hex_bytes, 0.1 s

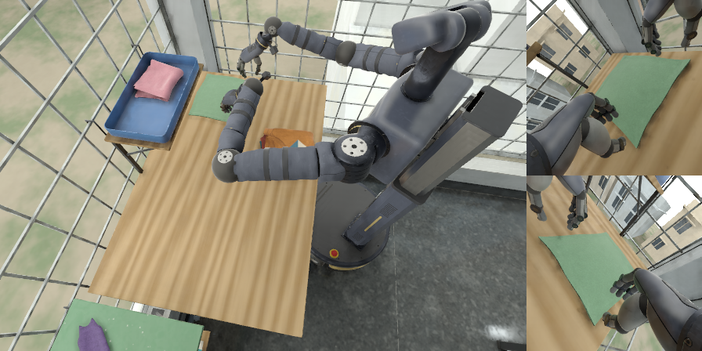R -73 861 961, 0 100 0, -98 0 -20, 39, tips 15 20 124, 21 74 126, 4 74 126, -13 74 121, -27 76 109. L -123 859 747, -1 100 1, 79 1 -62, 39, tips 15 -20 124, 21 -74 125, 4 -74 125, -13 -75 121, -28 -76 109. Base. Camera 934, -2 89 46, 100 2 0

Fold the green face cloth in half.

80080080080080080098D80080080080080080080080080080080080080080080080080080080080080097D800800800800800800800800800800800800800800800800800800
